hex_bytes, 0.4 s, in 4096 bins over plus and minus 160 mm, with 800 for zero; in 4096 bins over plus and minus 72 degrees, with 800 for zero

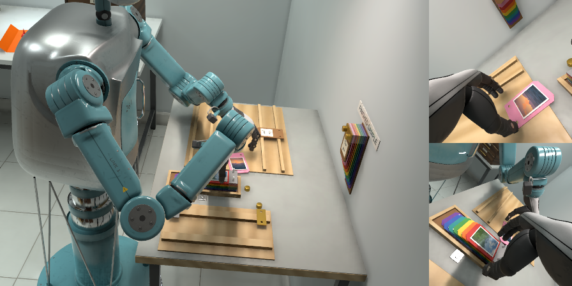R 75 725 947, 0 100 1, 3 -1 100, 65, tips 15 7 125, 21 86 125, 4 87 126. L 133 771 1124, 0 100 -1, -99 0 -16, 65, tips 15 -7 125, 21 -87 125, 4 -87 125. Base. Camera 808, 4 56 83, 100 -7 0

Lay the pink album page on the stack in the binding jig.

B1355E8A680080080052F80080080080080080080080080080080080080080080051C800800800800800800800800800800800800
